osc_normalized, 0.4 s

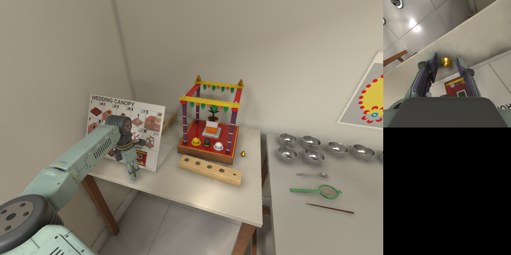R 640 428 782, -1 0 -100, 52 85 0, 44. Base. Head 17 34. Camera 240 26 1361, 79 25 -57, 30 -95 0

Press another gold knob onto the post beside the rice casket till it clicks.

[0.000, 0.000, 0.000, 0.000, 0.000, 0.000, 0.94, 0.000, 0.000, 0.000, 0.000, 0.000]
